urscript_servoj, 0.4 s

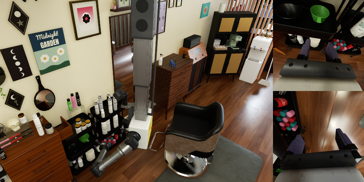R joints 14 64 -61 137 39 -82 -7, 240 -269 454, 0 0 -100, -97 26 0, 94. L joints 55 37 -100 114 -19 -51 -90, 486 51 512, 78 -46 -43, -51 -86 0, 46. Torso joints 17. Base. Camera -252 1314 2163, 19 -81 -55, -97 -23 1
servoj([0.2407, 1.1103, -1.0648, 2.3827, 0.6889, -1.4394, -0.1262]) # right
rq_move(0) # right
servoj([0.9682, 0.6453, -1.7531, 1.9814, -0.3242, -0.8988, -1.5751]) # left
rq_move(130) # left
set_torso([0.017])
set_base([0.000, 0.000, 0.0000])

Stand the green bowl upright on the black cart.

halt
